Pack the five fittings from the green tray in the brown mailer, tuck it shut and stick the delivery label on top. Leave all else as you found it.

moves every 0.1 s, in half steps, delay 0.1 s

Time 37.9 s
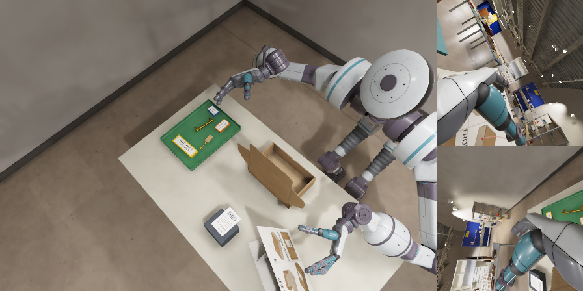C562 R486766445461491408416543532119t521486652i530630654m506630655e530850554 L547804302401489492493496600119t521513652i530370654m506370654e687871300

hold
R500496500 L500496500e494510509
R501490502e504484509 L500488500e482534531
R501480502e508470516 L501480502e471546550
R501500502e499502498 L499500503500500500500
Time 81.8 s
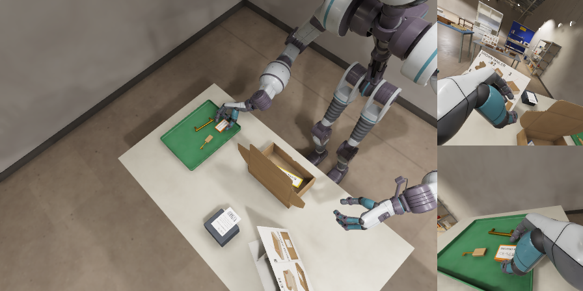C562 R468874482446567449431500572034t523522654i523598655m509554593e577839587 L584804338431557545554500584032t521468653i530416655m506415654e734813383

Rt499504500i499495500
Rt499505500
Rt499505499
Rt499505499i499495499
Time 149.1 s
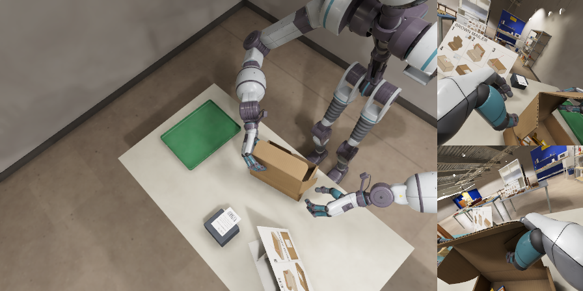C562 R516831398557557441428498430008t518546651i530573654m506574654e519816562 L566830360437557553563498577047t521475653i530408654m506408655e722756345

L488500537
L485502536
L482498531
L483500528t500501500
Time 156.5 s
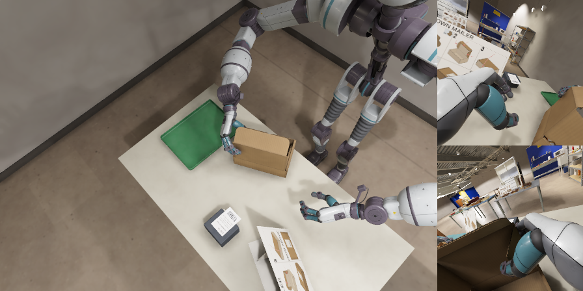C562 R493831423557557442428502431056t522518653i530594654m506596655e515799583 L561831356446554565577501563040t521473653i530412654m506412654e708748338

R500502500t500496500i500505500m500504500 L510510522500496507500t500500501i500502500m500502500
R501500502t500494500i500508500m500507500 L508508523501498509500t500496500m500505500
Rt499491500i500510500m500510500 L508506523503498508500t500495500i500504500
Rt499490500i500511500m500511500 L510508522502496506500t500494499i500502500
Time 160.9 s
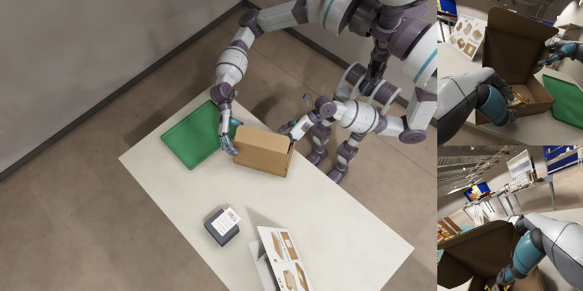C562 R492831428566557451440501420100t521497653i530618654m506618655e515799582 L541855449433571523534500594024t522464653i530421655m506420654e695854446

R455504515500488500500 L502526503t500497500i500504500m500505500
R446498519500490500500e488498482 L501514502t500499501i500502501
R445498522500492500500e487494484 L500506500t500497500i500504500m500505500
R448498520 Lt500496500i500505500m500505500
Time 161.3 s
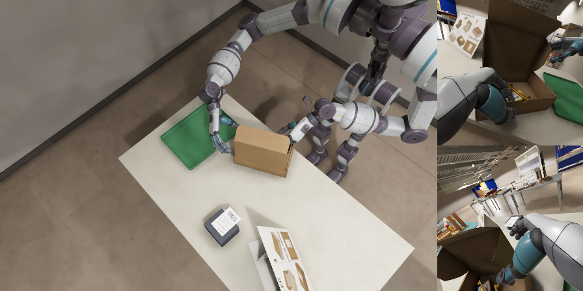C562 R482831432570557457448500415100t521497653i530618654m506618655e513800577 L541859449433571524534500594015t522460653i530425655m506425654e697853446

R453494516501498502500t500501500i500497500m500499500 Lt500496500i500505500m500505500
R464490514502500503500t500505500i500494500m500495500 Lt500496500i500499500m500499500
R472484512502504503500t500508500i500491500m500492500 Lt500496501i500498500
R481480508502506503500t500510500i500490500m500490500 Lt500496500
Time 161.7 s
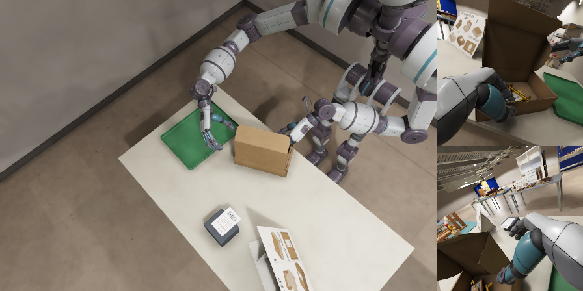C562 R473829436570558458449500414094t521500653i530614654m506615655e511799575 L541859449433571524534500594007t522455653i530428655m506428655e697853446

R489478505502506503500t500511500i500489500m500489500 Lt500496500
R493476504503508505500t500511500i500489500m500489500 L504500492500502500500i500502499m500501499
R493476504503508505500t500510500i500489500m500489500 L509500482500506500500t501489496i500509497m500505498
R497476502502508503500t500509500i500489500m500489500 L520500465500512500500t499499500i500502500m500501500
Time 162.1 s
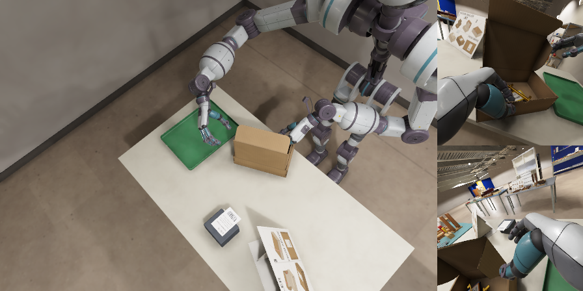C562 R470824437566561456444500417067t521513653i530600654m506602655e510796578 L542860448434571524535500594004t522452653i530428654m506427654e697853445

R498478501504508502500t500509500i500495500m500494499 L527500451500516500500t499501500i500500501m500504501e536480409
R503476498506508501500t500502500i500499500m500499499 L531498441500518500500t499497499i500501500m500499500e539472393
R508478494507508503500t500505499i500495499m500497499 L530500440500518500500t501485494i500508496m500503498e542466393
R514482493507506500500t500499500i500499500m500499500 L530500440502518499500t503474489i499515493m500506496
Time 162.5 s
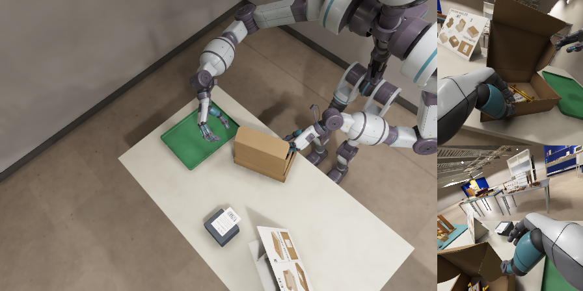C562 R470820437562564454439502421052t521521653i530594654m506594654e509791581 L547860439437571532545500589001t522451653i530430654m506429654e704849429

R519482492508506497500t500503500i500498500m500497500 L531498441502520499500t503474488i499516493m500508496
R522482490509506496500t500507499i500497500 L531498441500520500500t503476490
R524482486511504498500t501518497i500490498m500495499 L530498440501518502500
R524484486511504498500t500499500i500501500m500501500 L528498438501518502500e534434396
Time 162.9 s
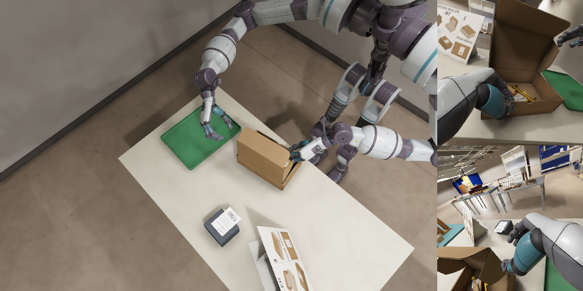C562 R474816435561566456436508424043t521527653i530589654m506591654e507787582 L554860427442571540557500582000t521448652i529431653m505429653e712840408

R527484487509504496500t500495501i500504501m500501501 L528500438500520500500e531428395
R527482487511504495500 L527500439500520500500e527424403
R526482488512506497500 L525500440502518499500
R524482486511506498500 L525500443502518499500
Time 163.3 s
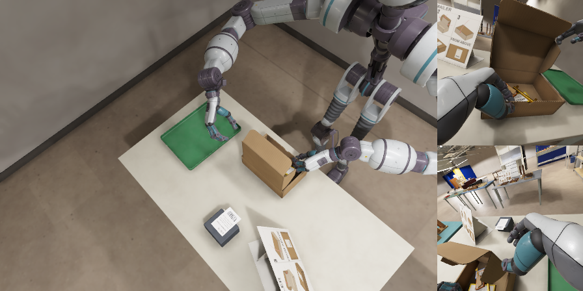C562 R480812432561567459434516427045t521526653i530591655m506592655e505784581 L560860415448571548568500573000t521448652i529431653m505429653e719826388

R526486485509504496500 L522500447500516500500t503482493i500511496m501506498
R526484485509504496500 L516498463500510500500t501494498i500504499m500502499
R526484488511504495500e488488486 L508498480t500501500i500499500m499500500
R526482488509504496500 L503500493500502500500m500499500
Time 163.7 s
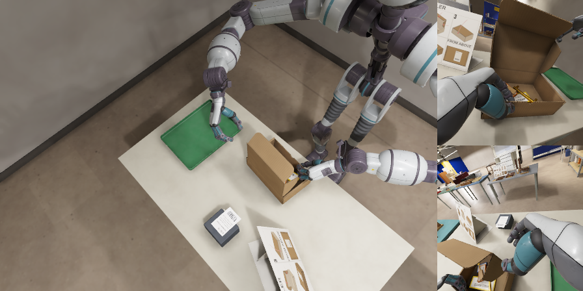C562 R485809429562569462431523431046t521525653i530591655m506592655e503782578 L564860406453571553575500567000t521449652i529430654m505429654e722812374

R526482488511504498500 L501500497
R526486488512504497500 Lt500500499i500499500m500499500
R523484487509504496500 L502498499t500502500i500497500m500497500
R518488491506504498500 L502488499t500510500i500492500m500493500
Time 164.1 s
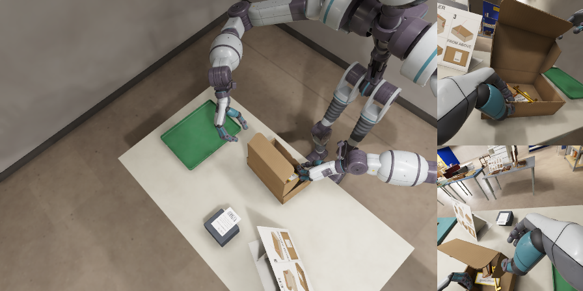C562 R491805427562570465430530436046t522525653i530591655m506592655e500780575 L564860406453571553575500566003t521451652i529429654m505427654e722811373

R513492494504502499500 L500476500t500516500i500488500m500490500
L498460501t500516501i501487501m500488501
L500452500i501492501m501493501
L500458500i501497501
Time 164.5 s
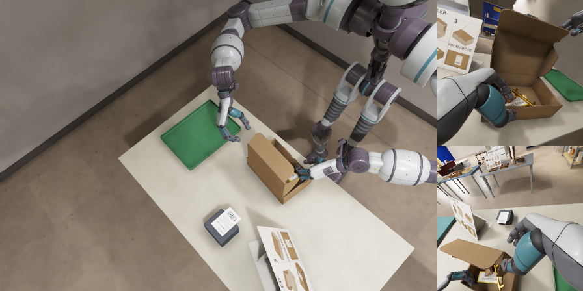C562 R493804425562570466429532437046t522525653i530591655m506592655e499780572 L564853406453571553575500566031t521466653i529416654m505415654e722810372

L500474500
L500488500m500501500
hold
hold
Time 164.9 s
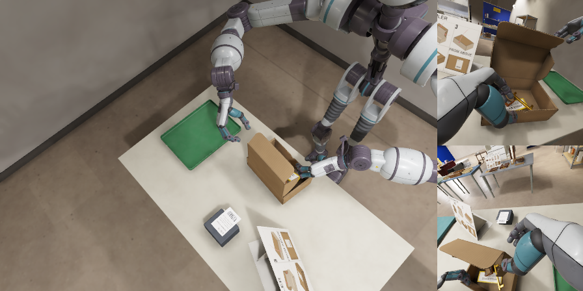C562 R493804426562570466429532437046t522525653i530591655m506592655e499780572 L564848406453571553575500566035t521469653i530414655m506415655e722808370

R499498491 L506494487502504499500t501501500i500499500m500499500
R498496482502502499500 L515488471503510501500t501505500i500496500m500495500e508444458
R499496469501504497500 L521484452506514501500t500506500i500494500m500494500e512412442
R501496461501504497500 L527486439506518501500
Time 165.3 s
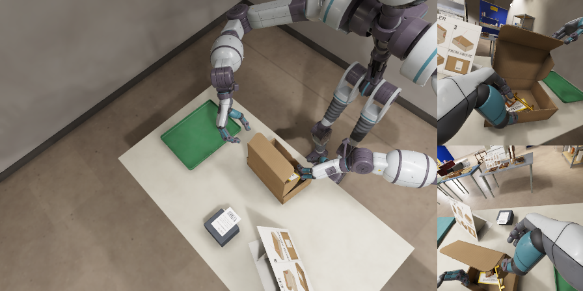C562 R492804423563570466429533438046t522525653i530591655m506592655e499781570 L566847402456570556578500563040t522472653i530412655m506412655e723802366

R503492462502504499500 L526482435506520501500t500502500i500498500
R506498470502504499500 L518490440506518501500
R510498475 L510494446506514501500
R510498479500502500500 L505498449504512499500
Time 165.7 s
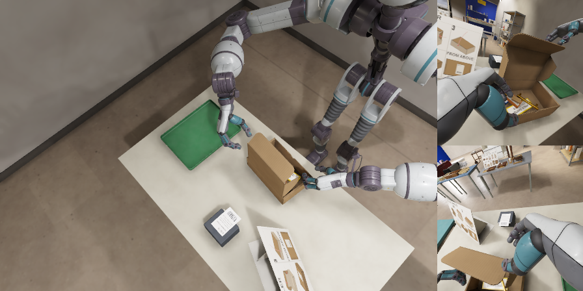C562 R493803415563569464428535440046t522525653i530591655m506592655e497783563 L571844390463567564585498552046t521475653i530409655m506409655e724781354

R512498478500504500500 L505498449503512501500e490474485
R516500473 L496506443503514501500e487512499
R521500467500502500500 L485514433506518501500e479550512
R523500463500504500500 L476518427507520503500e464568514
